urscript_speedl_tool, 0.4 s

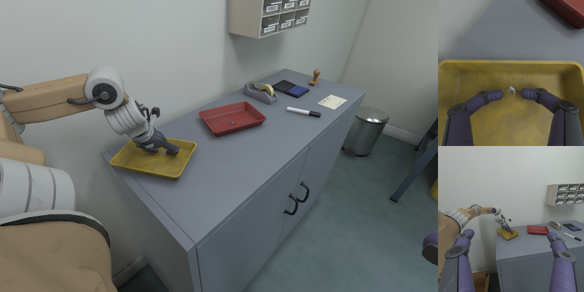R 174 113 91, -59 7 80, 81 8 59, 126, tips 0 -74 146, 0 74 147. L -179 457 537, 11 87 49, 98 0 -21, 27, tips 0 23 130, 0 -20 130. Camera 466, 0 63 78, 100 0 0

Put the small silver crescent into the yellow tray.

speedl(in_tool([0.000, -0.001, 0.000, 0.00, 0.00, 0.00]), a=5) # right
rq_move(0) # right
set_thumb([0.000, 0.000, 0.000]) # right
set_index([0.000, 0.000, 0.000]) # right
speedl(in_tool([0.038, 0.027, -0.110, -0.06, 0.04, 0.10]), a=5) # left
rq_move(161) # left
set_thumb([0.000, 0.015, 0.002]) # left
set_index([0.000, -0.015, -0.001]) # left
